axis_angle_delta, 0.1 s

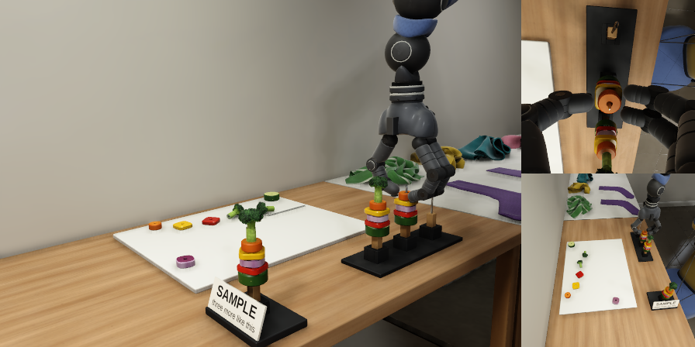R 517 -217 108, -2 1 -100, -94 34 3, 33, tips 0 -29 159, 15 27 160, -15 27 160. Camera 291 642 349, 52 -82 -21, -85 -53 -4

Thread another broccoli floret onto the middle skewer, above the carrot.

position: 0.1 0.0 0.6; gripper: 3.4; thumb: 0.0 0.0 0.0; index: 0.0 0.0 0.0; middle: 0.0 0.0 0.0
